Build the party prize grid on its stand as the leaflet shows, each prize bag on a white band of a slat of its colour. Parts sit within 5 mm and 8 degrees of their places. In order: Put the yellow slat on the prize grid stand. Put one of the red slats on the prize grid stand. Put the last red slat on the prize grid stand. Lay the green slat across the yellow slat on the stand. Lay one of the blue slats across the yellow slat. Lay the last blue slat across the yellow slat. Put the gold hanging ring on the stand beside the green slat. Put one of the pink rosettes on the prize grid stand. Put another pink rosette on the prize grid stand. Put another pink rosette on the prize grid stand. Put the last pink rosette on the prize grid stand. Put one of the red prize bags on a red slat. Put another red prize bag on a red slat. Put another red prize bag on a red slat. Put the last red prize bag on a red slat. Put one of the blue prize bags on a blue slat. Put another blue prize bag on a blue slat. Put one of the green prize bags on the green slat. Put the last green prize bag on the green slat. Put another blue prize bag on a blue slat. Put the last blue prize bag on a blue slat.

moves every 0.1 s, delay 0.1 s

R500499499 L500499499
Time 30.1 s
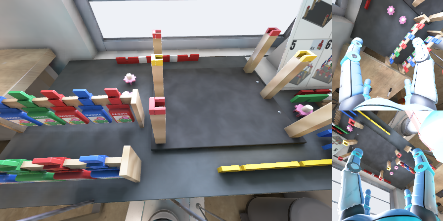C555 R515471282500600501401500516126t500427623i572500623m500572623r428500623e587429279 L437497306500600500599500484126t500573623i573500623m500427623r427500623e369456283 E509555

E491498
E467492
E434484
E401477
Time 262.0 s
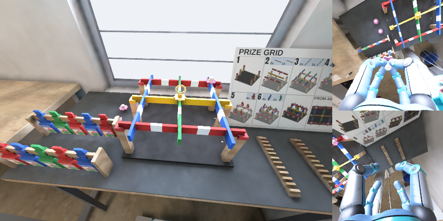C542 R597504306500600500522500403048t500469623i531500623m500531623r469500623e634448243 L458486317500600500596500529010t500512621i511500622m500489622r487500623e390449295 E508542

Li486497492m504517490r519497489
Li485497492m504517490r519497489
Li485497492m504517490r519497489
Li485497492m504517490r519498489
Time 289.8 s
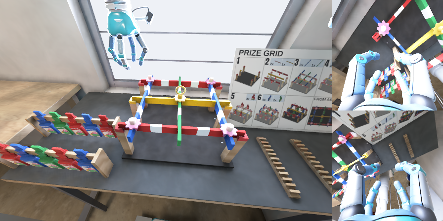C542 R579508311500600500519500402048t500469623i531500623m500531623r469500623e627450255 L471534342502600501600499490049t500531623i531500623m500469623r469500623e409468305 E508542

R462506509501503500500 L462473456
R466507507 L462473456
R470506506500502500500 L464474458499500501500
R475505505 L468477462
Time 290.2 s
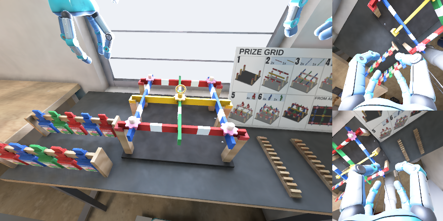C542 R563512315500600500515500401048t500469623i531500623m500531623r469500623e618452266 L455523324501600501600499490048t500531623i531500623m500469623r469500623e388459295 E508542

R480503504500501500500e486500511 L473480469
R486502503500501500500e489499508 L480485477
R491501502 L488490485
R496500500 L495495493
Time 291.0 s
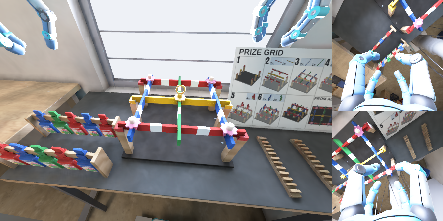C542 R553514317500600500512500401048t500469623i531500623m500531623r469500623e610453272 L441515309500600500600500490048t500531623i531500623m500469623r469500623e374452282 E508542

B492500491
B481500478
R500497496501501500500 B469501463
R500497494 L500497495 B458500450
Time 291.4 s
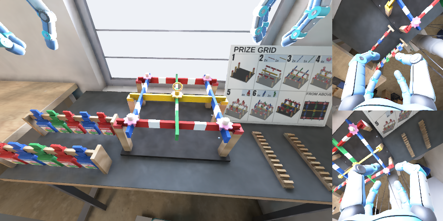C543 R553515317500600499512499401048t500469623i531500623m500531623r469500623e610452274 L441515309500600500600500491048t500531623i531500623m500469623r469500623e373452282 E508542

B449500439
L500499500 B442500427
R501498499 L501499500 B438499417
B436499410
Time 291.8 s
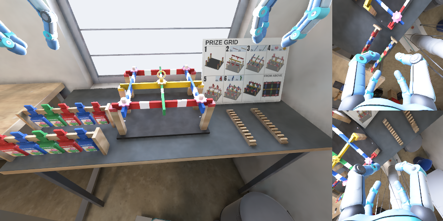C542 R554514317500600500512500401048t500469623i531500623m500531623r469500623e610453278 L441515309500600500600500490048t500531623i531500623m500469623r469500623e373452284 E508542

B436499403
B440498404
L500499500 B445497409
B453496415
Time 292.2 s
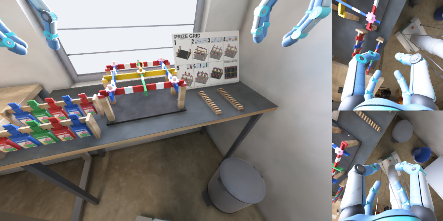C542 R554514317500600500512500401048t500469623i531500623m500531623r469500623e610453278 L441515309500600500600500491048t500531623i531500623m500469623r469500623e373452284 E508542

B463494426
R500500502 B475494438
L499500502 B487493452
R500500502 B495493470
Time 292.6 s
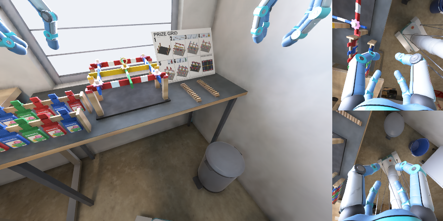C542 R554514317500600501512501401048t500469623i531500623m500531623r469500623e610453275 L441515309500600501600500491048t500531623i531500623m500469623r469500623e373452282 E508542

R500500502 B493493496
R496499500 L497499499 B485492517
R496496495 B477493528
B470496529
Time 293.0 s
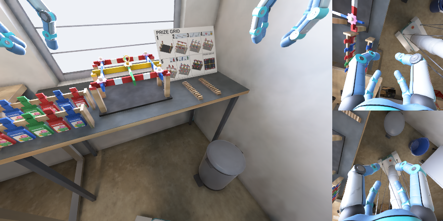C543 R553515317500600500512500401048t500469623i531500623m500531623r469500623e611453271 L441515309500600500600500491048t500531623i531500623m500469623r469500623e375452285 E508542

R501499499 B465497539
R500500501 L500499500 B460498552
R498499500500499500500 B457500561
R499498498 B456502566
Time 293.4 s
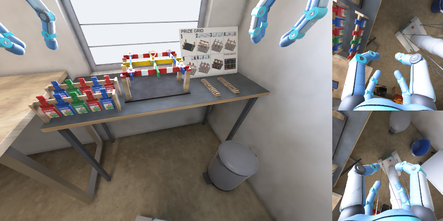C542 R553515317500600500512500401048t500469623i531500623m500531623r469500623e612453272 L441515309500600500600500491048t500531623i531500623m500469623r469500623e376452287 E508542

L501498498 B456503574
R500499501 B458504578
B462505579
B468507574
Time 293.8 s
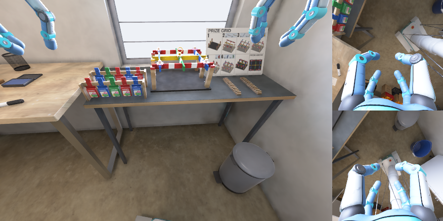C542 R553514318500600500513500401048t500469623i531500623m500531623r469500623e611453273 L440515309500600500600500491048t500531623i531500623m500469623r469500623e375452287 E508542

B474507570
B481508561
B488509547
hold
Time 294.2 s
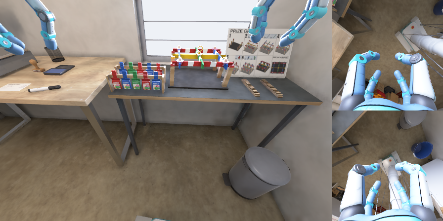C542 R553514318500600500512500401048t500469623i531500623m500531623r469500623e611453272 L441515309500600500600500490048t500531623i531500623m500469623r469500623e375452285 E508542

R502500501
R503500500 L502499502
hold
R500497497
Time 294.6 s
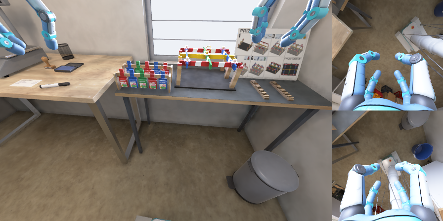C542 R553515317500600500512500401048t500469623i531500623m500531623r469500623e610453272 L441515309500600500600500490048t500531623i531500623m500469623r469500623e374452282 E508542

hold
hold
hold
hold
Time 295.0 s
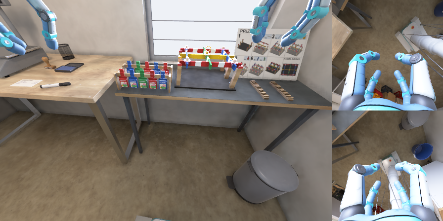C542 R553514317500600500512500401048t500469623i531500623m500531623r469500623e610453272 L441515309500600500600500490048t500531623i531500623m500469623r469500623e374452282 E508542

hold
B501500503
B503500513
B506500530
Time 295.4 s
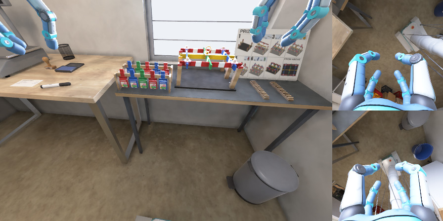C542 R553514317500600500512500401048t500469623i531500623m500531623r469500623e610453272 L441515309500600500600500490048t500531623i531500623m500469623r469500623e374452283 E508542

B509501544
R498499501 L498499500 B512503551
L499500501 B514504558
B515506560
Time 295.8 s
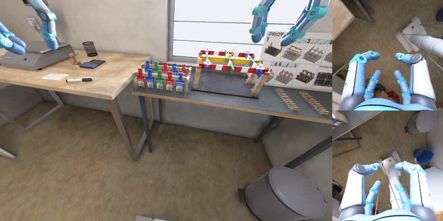C542 R553514318500600500512500401048t500469623i531500623m500531623r469500623e611453269 L441515309500600500600500491048t500531623i531500623m500469623r469500623e375452285 E508542

B514508555
B513511545
B511513536
B509515523
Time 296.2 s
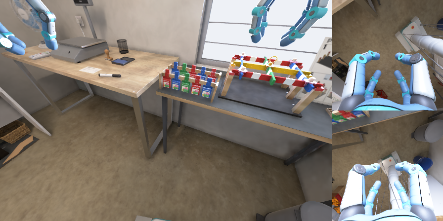C542 R553514318500600500513500401048t500469623i531500623m500531623r469500623e611453270 L441515309500600500600500491048t500531623i531500623m500469623r469500623e375452284 E508542

B506516511
R501498496 L501497498 B506517502
L501497497 B513517503
B524517508
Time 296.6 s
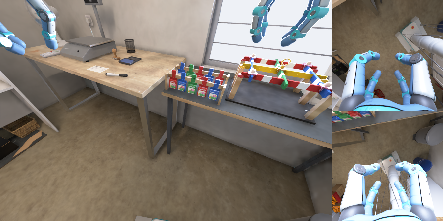C542 R553514317500600500512500401048t500469623i531500623m500531623r469500623e610453271 L441514309500600500600500490048t500531623i531500623m500469623r469500623e374452283 E508542

R498500504 B536517502
B546515499
B555515501
R501499499 B562514503
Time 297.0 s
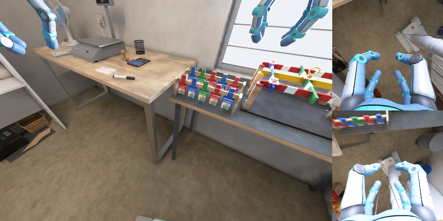C542 R553514317500600500512500401048t500469623i531500623m500531623r469500623e610453269 L441515309500600500600500490048t500531623i531500623m500469623r469500623e374452281 E508542

B567514506
B569514507
B568514507
L500499499 B566514505
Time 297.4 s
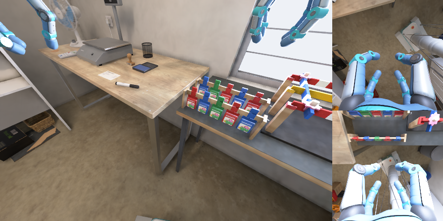C542 R553515317500600500512500401048t500469623i531500623m500531623r469500623e610453267 L441515309500600500600500490048t500531623i531500623m500469623r469500623e374452280 E508542

B561514502
B555514498
B546514495
B535514491
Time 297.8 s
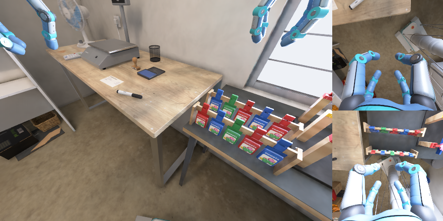C543 R553515317500600500512500401048t500469623i531500623m500531623r469500623e610453268 L441515309500600500600500490048t500531623i531500623m500469623r469500623e374452280 E508542

B522515485
B511515480
hold
hold
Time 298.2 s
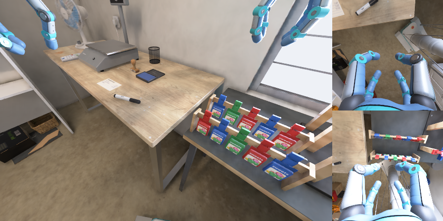C542 R553514317500600500512500401048t500469623i531500623m500531623r469500623e610453273 L441515309500600500600500490048t500531623i531500623m500469623r469500623e373452281 E508542

hold
hold
hold
B500500500
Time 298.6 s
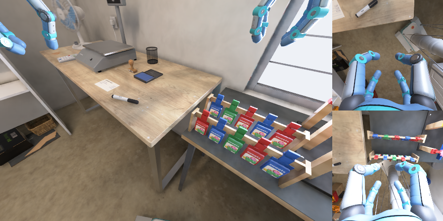C542 R553514317500600500512500401048t500469623i531500623m500531623r469500623e610453272 L441515309500600500600500490048t500531623i531500623m500469623r469500623e374452282 E508542

E490499
E465496
E432493
L500499500 E403490
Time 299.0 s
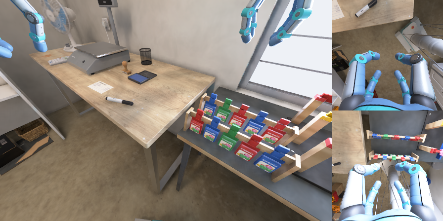C542 R546515321500600500520500402048t500469623i531500623m500531623r469500623e607453281 L435515304500600500600500498048t500531623i531500623m500469623r469500623e370452273 E504542

E386488
E387489
E406491
E440494
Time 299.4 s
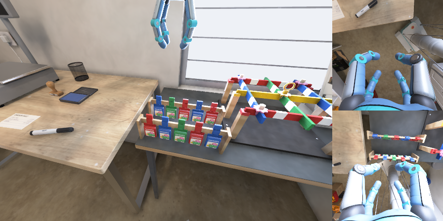C539 R499516332500600500562500422048t500469623i531500623m500531623r469500623e571454323 L407516267500600500590500543048t500531623i531500623m500469623r469500623e364453209 E477539

hold
hold
R500498499
hold
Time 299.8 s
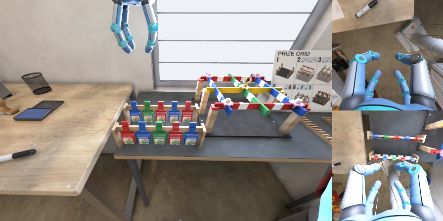C538 R483516331500600500573500432048t500469623i531500623m500531623r469500623e556454332 L402516252500600500583500556048t500531623i531500623m500469623r469500623e368454189 E468538

hold
R500499499
R500500499
R502505502
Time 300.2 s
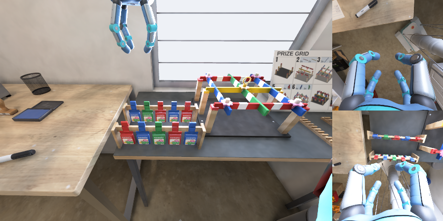C538 R483516331500600500573500432048t500469623i531500623m500531623r469500623e556454333 L402516252500600500582500557048t500531623i531500623m500469623r469500623e368454189 E468538

R504513506
R507523510500501500500
R509531514500502500500
R511539518
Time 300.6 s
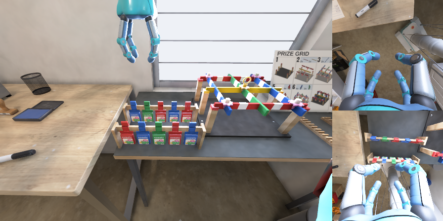C538 R485524334500600500573500431048t500469623i531500623m500531623r469500623e557458333 L402516252500600500582500557048t500531623i531500623m500469623r469500623e368454189 E468538

R512545520500502501500
R513548521
R513547521500502500500
R511542518500502500500
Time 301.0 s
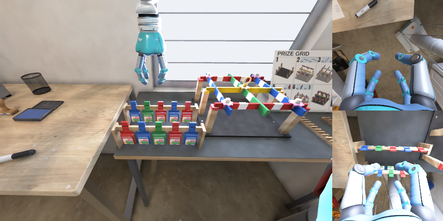C538 R490544343500600500571500430048t500469623i531500623m500531623r469500623e560468334 L402516252500600500582500557048t500531623i531500623m500469623r469500623e368454189 E468538

R509535515
R507525511501501500500
R505516507
R502508503
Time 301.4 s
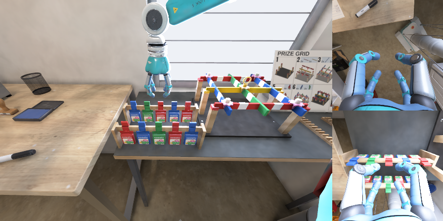C538 R494558349500600500570500428048t500469623i531500623m500531623r469500623e560477334 L402516252500600500582500557048t500531623i531500623m500469623r469500623e368454189 E468538

R501502501
R501499500
hold
hold
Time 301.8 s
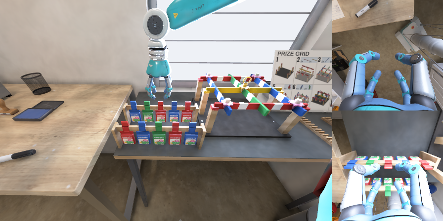C538 R494560350500600500570500428048t500469623i531500623m500531623r469500623e560479334 L402516252500600500582500557048t500531623i531500623m500469623r469500623e368454189 E468538

R501501500500500501500t500504500i498500500m500497500r503500500
R501505500t500506500i496500500m500495500r505500500
R502508501r505500500
R502511500t500506500i496500500m500495500r505500500
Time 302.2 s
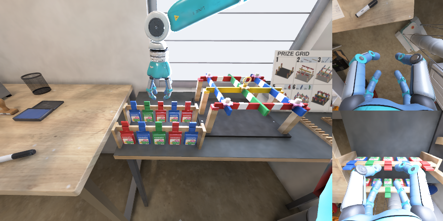C538 R494562350500600500570500428041t500473623i529500623m500528623r472500623e560479334 L402516252500600500582500557048t500531623i531500623m500469623r469500623e368454189 E468538

R501512500t500506500i496500500m500495500r505500500
R501512499t500506500i496500500r505500500
R501510499t500506500i496500500m500495500r505500500
R500509499t500506500i496500500m500495500r505500500
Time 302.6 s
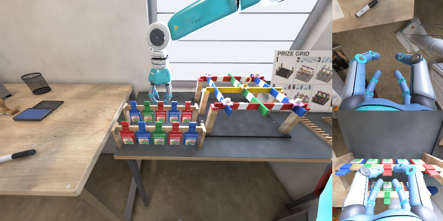C538 R495567350500600500570500428029t500480623i524500623m500523623r477500623e560483333 L402516252500600500582500557048t500531623i531500623m500469623r469500623e368454189 E468538

R500506500t500506500i496500500m500495500r505500500
R500504500t500506500i496500500m500495500r505500500
Rt500506500i496500500m500495500r505500500
Rt500506500i496500500m500495500r506500500
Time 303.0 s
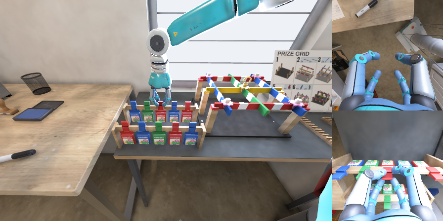C538 R495570350500600500570500428016t500488624i520500623m500517623r483500623e559485333 L402516252500600500582500557048t500531623i531500623m500469623r469500623e368454189 E468538

Rt500506500i496500501m500495500r506500500
Rt500501499i496500500m500495499r502500499
R501499499i495500500m500500499r500500499
Ri494500500
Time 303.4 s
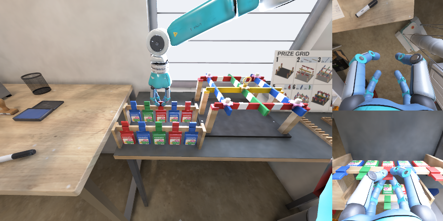C538 R495570351500600500570500428010t500490624i516500623m500514624r486500624e559485333 L402516252500600500582500557048t500531623i531500623m500469623r469500623e368454189 E468538

Ri495500500
Ri494500500
Ri494500500
Ri496500500
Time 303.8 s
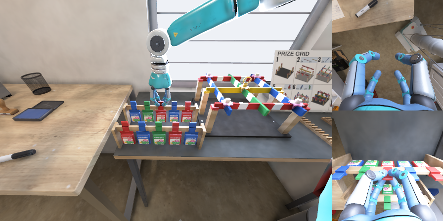C538 R495571350500600500570500428012t500490623i510500624m500515623r485500623e559485333 L402516252500600500582500557048t500531623i531500623m500469623r469500623e368454189 E468538

Rt500506497i492500495m500492496r509500496
Rt500512493i484500488m500483491r518500490
Rt500516491i478500484m500478487r523500486
Rt500514491i479500485r521500487
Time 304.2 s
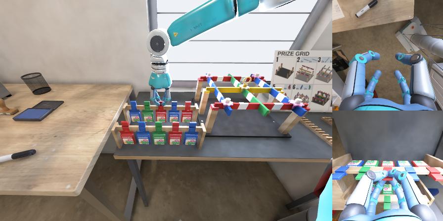C538 R495571350500600500570500428007t500492622i508500623m500513622r488500622e559485333 L402516252500600500582500557048t500531623i531500623m500469623r469500623e368454189 E468538

hold
Rm500481489
hold
hold
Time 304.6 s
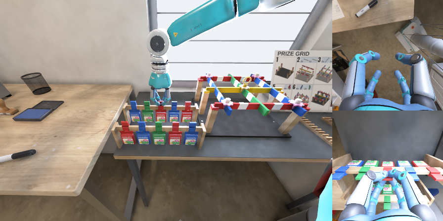C538 R495571350500600500570500428006t500493622i508500623m500512622r488500622e559485333 L402516252500600500582500557048t500531623i531500623m500469623r469500623e368454189 E468538

R500492499
R500487499
R501484499
R501482499
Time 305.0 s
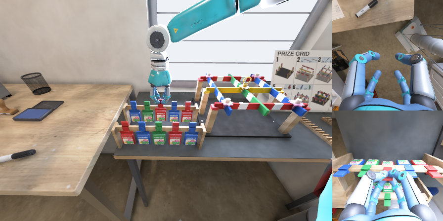C538 R495567350500600500570500428006t500493622i508500623m500512622r488500622e559484333 L402516252500600500582500557048t500531623i531500623m500469623r469500623e368454189 E468538

R500477497e504484502
R500470494
R501459492
R503450493500502500500
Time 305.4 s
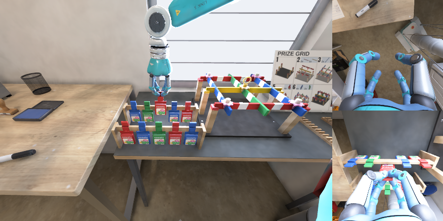C538 R495557349500600500570500428006t500493622i508500623m500512622r488500622e561477334 L402516252500600500582500557048t500531623i531500623m500469623r469500623e368454189 E468538

R511447500500509500500
R522451509500518500500
R536466518500530500500
R547482523499541499500
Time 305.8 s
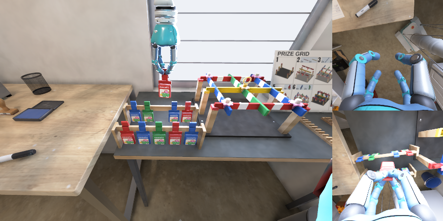C538 R501536351499600501554501416006t500493622i508500623m500512622r488500622e569465334 L402516252500600500582500557048t500531623i531500623m500469623r469500623e368454189 E468538

R552489526499546499500
R553491527500546500500
R553492526501546500500e535490488
R553492526501546499500e530491488
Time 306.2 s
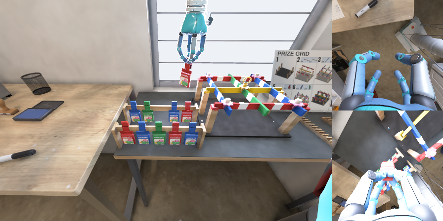C538 R524531362499600501489501401006t500493622i508500623m500512622r488500622e586461330 L402516252500600500582500557048t500531623i531500623m500469623r469500623e368454189 E468538

R552491527500546500500e526492488
R553492527500547500500
R553491527501547500500
R553491526501546500500
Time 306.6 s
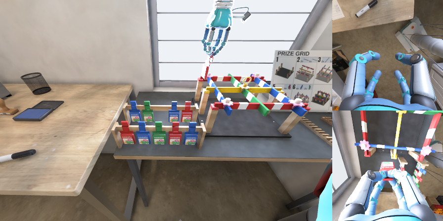C538 R547528374500600502427502431006t500493622i508500623m500512622r488500622e598457325 L402516252500600500582500557048t500531623i531500623m500469623r469500623e368454189 E468538

R553491527500546500500
R553492527500546501500
R553492527501546501500
R553492527501546501500
